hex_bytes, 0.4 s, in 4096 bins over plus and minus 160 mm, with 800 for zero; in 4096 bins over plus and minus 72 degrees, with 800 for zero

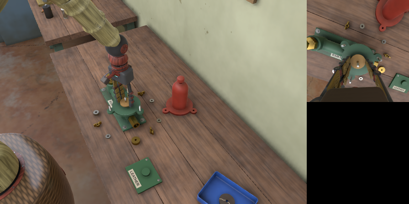R -148 792 779, 0 100 0, 78 0 -63, 50. Camera 902, -3 72 69, 100 3 0

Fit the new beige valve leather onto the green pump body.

7FD80A7F7800800800846
